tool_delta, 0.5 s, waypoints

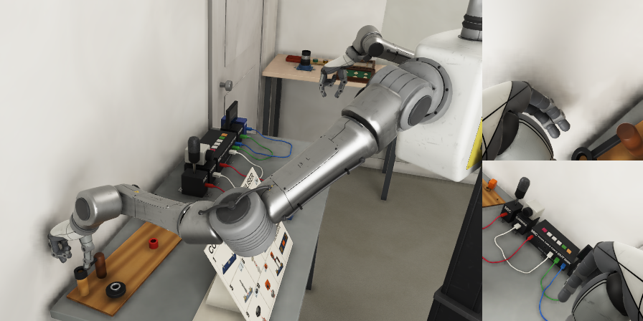R 347 564 1576, 1 100 1, -99 1 17, 16, tips 15 28 134, 16 73 135, 7 46 80, -11 43 71. L -385 761 867, 0 100 0, 91 0 -41, 51, tips 13 -17 134, 25 -84 135, 7 -84 135, -11 -44 71. Base. Camera 1703, 1 48 88, 100 -3 0

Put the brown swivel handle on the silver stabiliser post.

R500500500500500500499t500500500i501500500m500500500r500500500 L502502510500500500491t501494500i500505500m500505500r500500500 B500500500
